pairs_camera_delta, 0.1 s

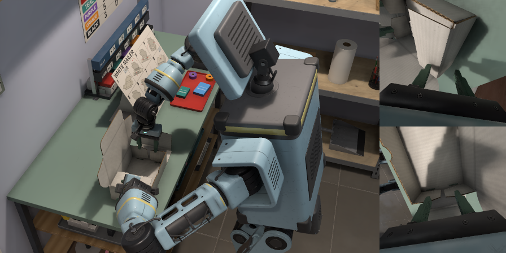R -169 84 1915, -2 73 68, -97 -19 17, 57. L -249 237 1752, -38 12 92, -23 95 -22, 56. Base. Camera 1447, 1 -73 -68

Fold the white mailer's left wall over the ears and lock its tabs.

R: position x=+0 y=+12 z=+14 rotation rx=-0.5 ry=+0.7 rz=-0.9 grip=+2 | L: position x=-1 y=-5 z=+8 rotation rx=-0.4 ry=-1.6 rz=+0.0 | base forward=+0 left=+0 turn_left=+0.0
